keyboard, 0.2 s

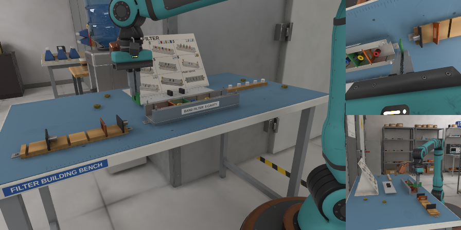R -123 178 682, -1 100 -1, -88 -1 -48, 4. Camera 295, -1 36 93, 100 4 0

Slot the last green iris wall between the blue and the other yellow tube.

> d41 r2 w25 x4
